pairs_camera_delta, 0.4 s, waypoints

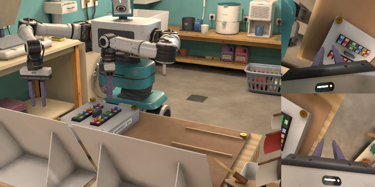R -458 45 1760, 0 94 34, -99 -4 10, 37. L -144 8 1822, 0 94 34, 15 34 -93, 34. Base. Camera 749, -1 -94 -34

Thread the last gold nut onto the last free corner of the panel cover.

R: rotation rx=+0.0 ry=+0.0 rz=+0.0 | L: position x=+87 y=+17 z=-47 rotation rx=-0.2 ry=-37.4 rz=-14.0 grip=+8
